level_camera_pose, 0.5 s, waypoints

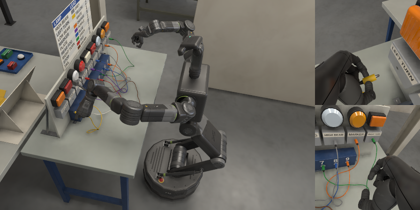R -77 1020 1508, -26 94 -22, -64 1 77, 11, tips 18 29 106, 18 66 107, 7 44 74, -10 40 66, -21 39 60. L -371 1115 932, -41 87 26, 18 -20 96, 2, tips 19 -34 106, 19 -57 108, 7 -45 62, -10 -43 56, -22 -42 51. Base. Camera 1299, 6 73 68, 100 -8 0
R481755627474594478436501577011t500500500i500500500m500500500r500500500l500500500 L407779483459587526518480596002t500500500i500500500m500500500r500500500l500500500 B500500500

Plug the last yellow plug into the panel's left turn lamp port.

R481755627474594478436500577011m500501499 L400779484463589526516479596000t501492496i502508496l500499499
